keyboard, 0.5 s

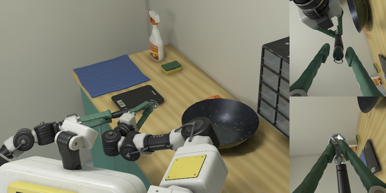R -64 1094 1567, 53 0 85, 5 100 -3, 12. L -224 1102 1529, 95 -5 29, -12 84 53, 40. Camera 1310, -4 55 83, 100 7 0

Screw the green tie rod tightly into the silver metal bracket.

R> x11 L> k48 e2 l15
